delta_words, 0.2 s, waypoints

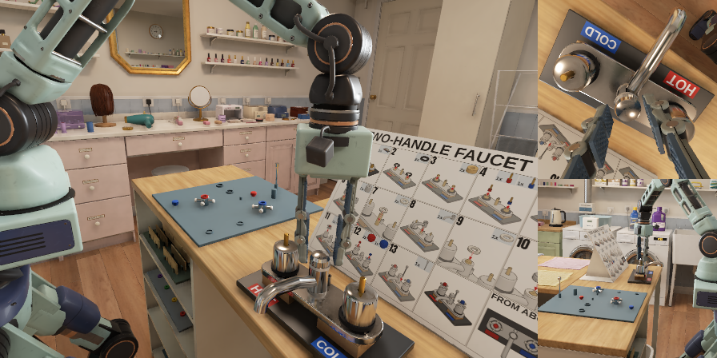R 87 241 407, 0 100 0, -100 0 9, 39. Base. Camera 362, 1 31 95, 100 -3 0

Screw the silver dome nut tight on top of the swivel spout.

R left 1 near 1 ccw 26 B500500500
